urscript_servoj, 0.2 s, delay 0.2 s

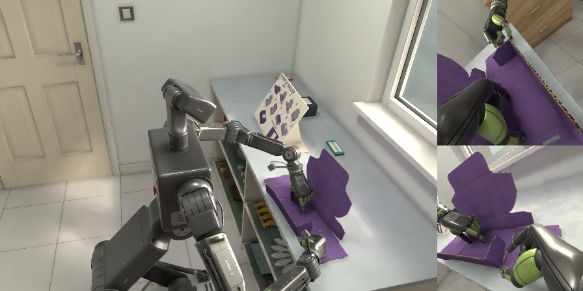R joints 16 55 -35 102 107 -28 13, 458 -160 808, -6 88 -48, 100 8 0, 15, tips 15 25 124, 15 68 125, 7 44 68, -10 41 60, -22 40 55. L joints 64 28 -74 78 90 -58 -47, 520 41 777, 7 0 -100, -7 100 0, 45, tips 16 -6 124, 15 -89 125, 6 -43 74, -10 -41 66, -21 -40 59. Torso joints 353. Base. Camera -123 -1035 1905, 22 80 -56, 97 -25 1
servoj([0.2723, 0.9653, -0.6067, 1.7830, 1.8622, -0.4925, 0.2232]) # right
rq_move(214) # right
set_thumb([0.015, 0.025, 0.124]) # right
set_index([0.015, 0.068, 0.125]) # right
set_middle([0.007, 0.044, 0.068]) # right
set_ring([-0.010, 0.041, 0.060]) # right
set_little([-0.022, 0.040, 0.055]) # right
servoj([1.1133, 0.4825, -1.2853, 1.3614, 1.5729, -1.0180, -0.8204]) # left
rq_move(134) # left
set_thumb([0.016, -0.006, 0.124]) # left
set_index([0.015, -0.089, 0.125]) # left
set_middle([0.006, -0.043, 0.074]) # left
set_ring([-0.010, -0.041, 0.066]) # left
set_little([-0.021, -0.040, 0.059]) # left
set_torso([0.353])
set_base([0.000, 0.000, 0.0000])

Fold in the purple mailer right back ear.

servoj([0.5363, 0.8706, -0.6756, 1.5188, 1.7544, -0.6722, 0.2454]) # right
rq_move(213) # right
set_index([0.015, 0.069, 0.125]) # right
set_middle([0.007, 0.044, 0.073]) # right
set_ring([-0.010, 0.040, 0.065]) # right
set_little([-0.022, 0.040, 0.058]) # right
servoj([1.0983, 0.4827, -1.2890, 1.3564, 1.5730, -1.0089, -0.8282]) # left
rq_move(174) # left
set_thumb([0.019, -0.010, 0.125]) # left
set_index([0.015, -0.089, 0.126]) # left
set_base([0.000, 0.000, 0.0002])
